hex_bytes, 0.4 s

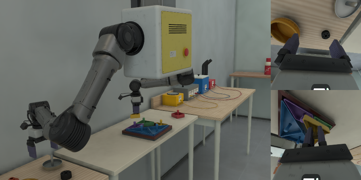R -12 475 1692, 0 100 0, -14 0 99, 14. L -404 452 1053, 0 100 0, 59 0 81, 94. Base. Camera 1357, -1 19 98, 100 4 0

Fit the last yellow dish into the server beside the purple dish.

6755D08747F48007E3E9C800800800800800800000800800800
